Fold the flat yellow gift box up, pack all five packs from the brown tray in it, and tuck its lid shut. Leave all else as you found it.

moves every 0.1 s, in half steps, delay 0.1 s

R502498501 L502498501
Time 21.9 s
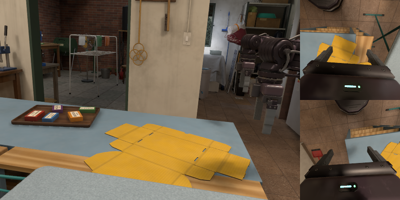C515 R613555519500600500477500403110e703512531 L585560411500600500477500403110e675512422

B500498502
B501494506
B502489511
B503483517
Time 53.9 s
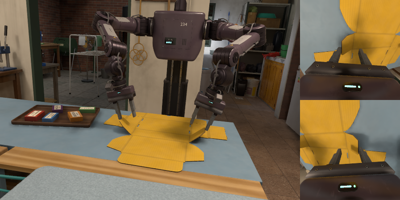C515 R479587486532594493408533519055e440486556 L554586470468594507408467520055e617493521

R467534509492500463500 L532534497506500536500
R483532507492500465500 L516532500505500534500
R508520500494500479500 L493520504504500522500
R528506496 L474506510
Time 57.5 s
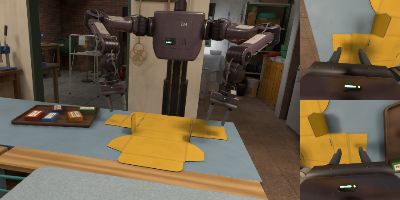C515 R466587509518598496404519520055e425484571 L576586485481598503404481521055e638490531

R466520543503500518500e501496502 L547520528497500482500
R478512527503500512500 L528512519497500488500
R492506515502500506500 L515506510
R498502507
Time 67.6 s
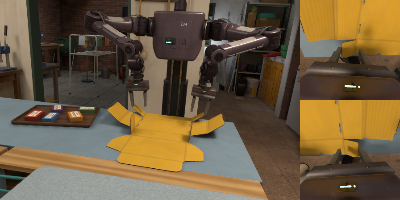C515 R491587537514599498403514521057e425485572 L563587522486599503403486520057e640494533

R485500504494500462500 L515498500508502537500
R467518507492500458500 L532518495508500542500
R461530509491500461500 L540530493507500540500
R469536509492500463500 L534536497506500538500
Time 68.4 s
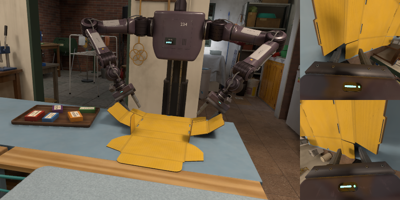C515 R486594538556582488420557518055e413493599 L569594521444582512420443517055e658497553

R524476497 L475474507
R531462498 L471462508
R540456495 L463456510
R550460492 L451460512
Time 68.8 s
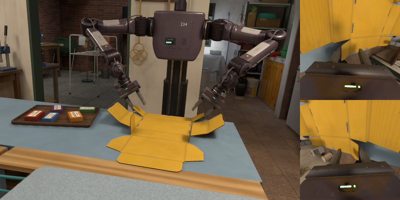C515 R492588537556582488420557517055e413492596 L562588522444582512420443517055e657496551

R556470491e512492461 L445470511
R559486490 L441486512
R561500489 L438500515
R556514491 L442514514
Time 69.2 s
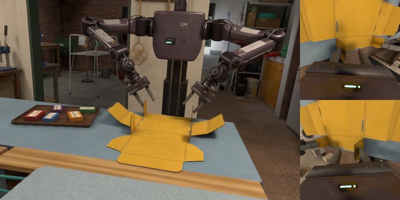C515 R505583534556582488420557517055e415491589 L550583525445582512419443517055e653497545

R550524492 L449524512
R540532495 L461532511
R528532496 L473532508
R518528499 L483530505
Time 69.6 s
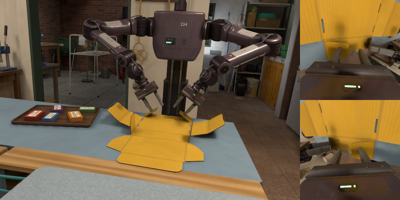C515 R515589532556582488420557518055e421495579 L540589527445582512419443517055e645501539

R513524501 L489524505
R507516502 L493516504
R501506502 L499506502
R493486504 L507488502e506486500
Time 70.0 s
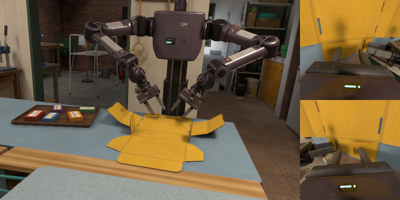C515 R517593532556582488420557517055e423498576 L538593527445583512419444517055e642504537

R481466505 L518466499501502502500
R465452508 L536450494
R452450514e473464543 L550450494
R438460515501500504500 L564460490499500496500
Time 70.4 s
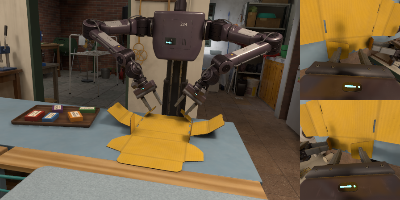C515 R511586533556582488420557518055e420495581 L543585526444582512420443518055e647500539

R435474514500500508500 L565472488498500494500
R457490510498500509500 L543484490496500495500
R485500504494502508500 L515492494495500495500
R496510501489504513500 L505492495490498493500
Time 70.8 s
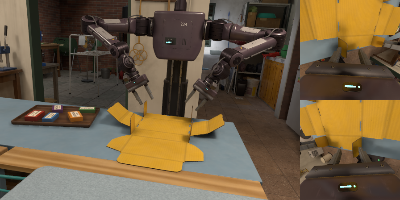C515 R500581536552585487417553517055e415489590 L554580524447584510418446519055e654495547

R500514500483506519500 L505486495485498492500
R499516502477506523500 L505480495481498491500
R497516503476508525500 L506478492478498489500
R499516502477510527500 L505480488476498488500
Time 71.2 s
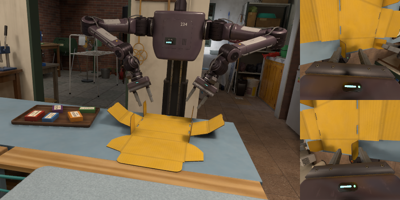C515 R500584535538589473411542515055e415490590 L555577522453588499414454524055e655493547

R499516502477508527500 L503484482476496488487
R496516499476508525500 L499492475474494489500
R496512501479508521500e516512468 L496498472474494489500
R499506502487504512500e512506478 L497500482483496492500
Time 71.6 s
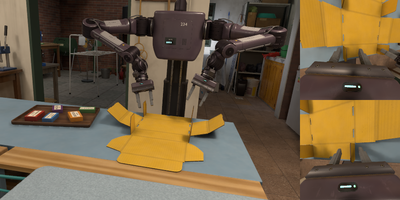C515 R499588535518588456405526515055e418494584 L556574517461590480410467528053e654492546

hold
hold
hold
hold
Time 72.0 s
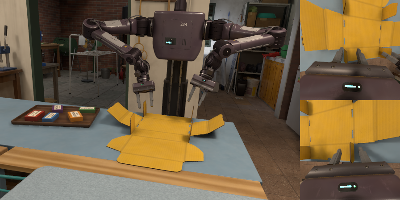C515 R499588535514587453404524515055e419495582 L555575515463590475409470529042e653493545

hold
R498504501494502508500 L495506481486496496500
R497508503486506516500 L491512459472492489500
R497510503483506519500 L489512453468490488500e463510465
R496508501483506519500 L488510451466490489500
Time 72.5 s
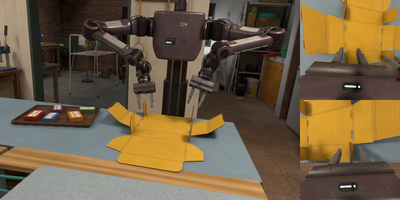C515 R499590536506585447403517516055e422498577 L554576510468587462407478529042e648495540

R499508502482506518500 L488510451465490487500
R499508504482506518500 L489512455468490488500
R499506502484506517500 L491508461470490490500
R499506502487504514500 L493506469474492491500
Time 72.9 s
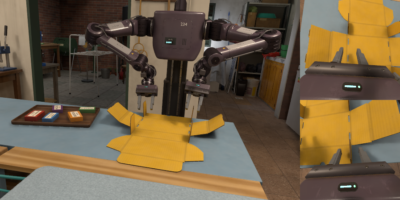C515 R498591536494578438402507518055e427501571 L551579500478578442404491526042e642498535

R499504502491502511500 L493504477481494493500
R499502502493502506500 L496502487489496497500
L498500494494498500500
L500498500
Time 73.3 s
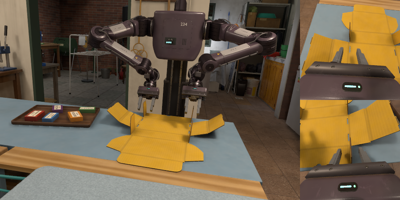C515 R498593536486572432402500521055e431505567 L550580494485570431402500521042e636500531

hold
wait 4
L499498502
hold
hold
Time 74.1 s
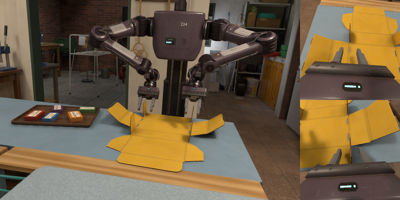C515 R498593536486572432402500521055e432505567 L550580494485569430402500521042e636500531

hold
R497500503499502502475 L500498500
R492500502499502502460 L502500499
R494500502500500500460
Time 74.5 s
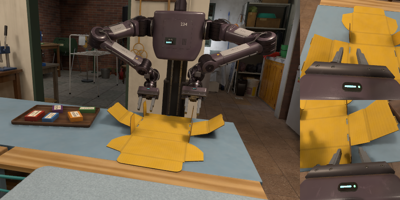C515 R497593536485572432402499522055e432505567 L550580494485570430402500521042e636500531

R499500502500500500460
R501500502500500500500
R501500502500500500460 L501498502
R501498502500500500470
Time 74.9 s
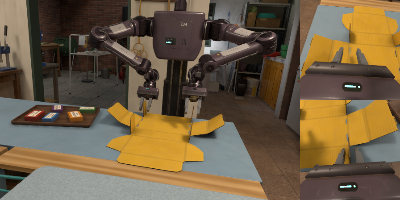C515 R497593536485572432402499521022e431505567 L550580494485570430402500521042e636500531

hold
hold
hold
hold
Re507508494
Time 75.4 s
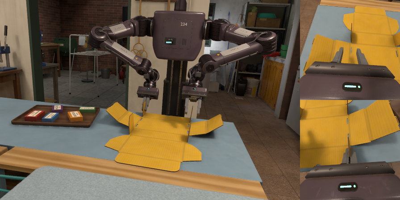C515 R497593536485572432402499521002e431505567 L550580494485570430402500521042e636500531

hold
Re510514493
Re516516489
Re517514487
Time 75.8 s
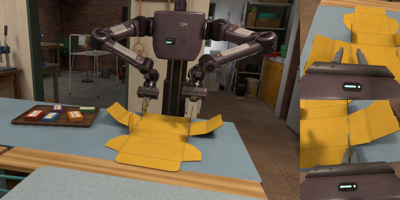C515 R497593536485572432402500521002e433507566 L550580494485570430402500521042e636500531

Re517512487
Re519512486
Re522508483
R500496500508500498500
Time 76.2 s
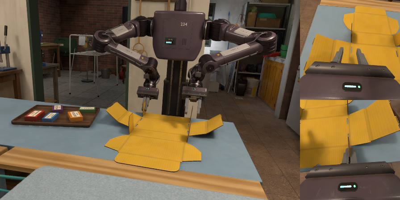C515 R497593536485572432402500521002e437510564 L550580494485570430402500521042e636500531

R499494496520500497500
R498494492530500496500e492444486
R500494492535500492500e486442496
R500494492537500492500
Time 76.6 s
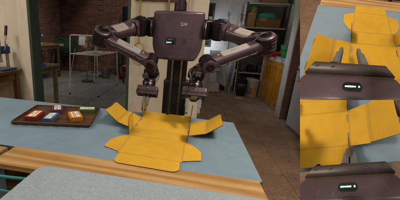C515 R497592534487582445402499521002e437503560 L550580494485569430402500521042e636500531

R500494492539500491500
R500494492539502491500
R500496492540502493500e496472495
R497498490540500493500e506476492
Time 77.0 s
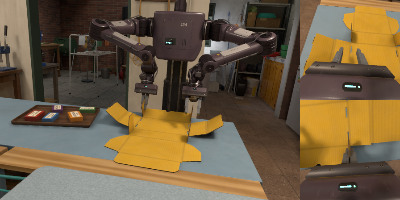C515 R496591532493595470402500522002e434495562 L550580494485570430402500521042e636500531

R497498490540500493500e508488492
R498500492542500492500e517496485
R500502492541502491500 Le495498497
R499504490539502491500 L501504502
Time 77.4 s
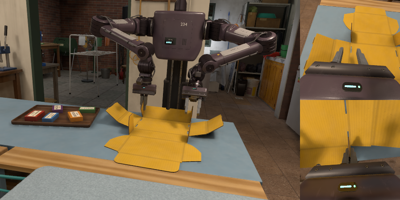C515 R496590529499600499402499521002e436491560 L550580494485570430402500521042e636500531

R497504490538500494500e539492470 L498508501
R498506492538500494500e555480458 L500518500
R497508490538500494500e563486459 L501522498
R497510490536500494500e570500460 L499524498
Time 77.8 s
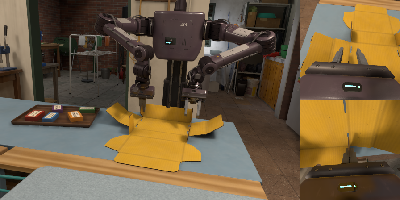C515 R495590526506596528402500521002e443489554 L550583493485570430402500521042e635500530

R497512488532500495500e577508462 L498524499
R496516487522500496500e570510468 L498522494
R498518484512500499500e559520479 L500522492
R496522485506500500500e550520486 L497520488
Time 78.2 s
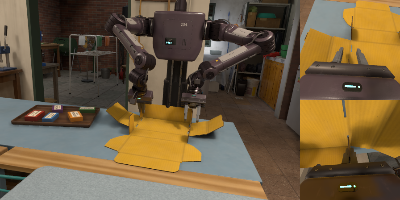C515 R495591524511586550402500521003e458489546 L550588492485569430402500521042e632500529

R496526487502500499500e539516489 L497520488
R497524488e519510495 L497524490
R498520492496500501539e510508497 L498528492
Re501502502 L498526494
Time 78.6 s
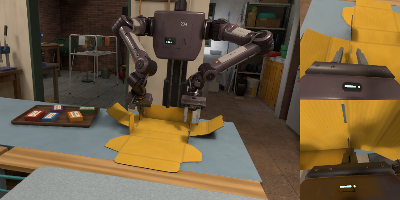C515 R495593521512584554402500521003e467491543 L549591489484571431402499522042e630500528

hold
hold
hold
hold
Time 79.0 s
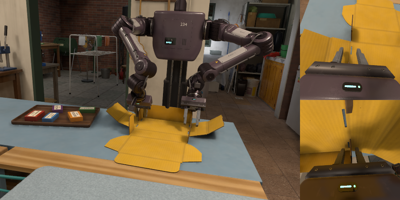C515 R495595521512584553402500521040e467492543 L549591488485573433402499521042e631501528

hold
R498498492496500501500
R495496481492500502500
R492494465488500503500
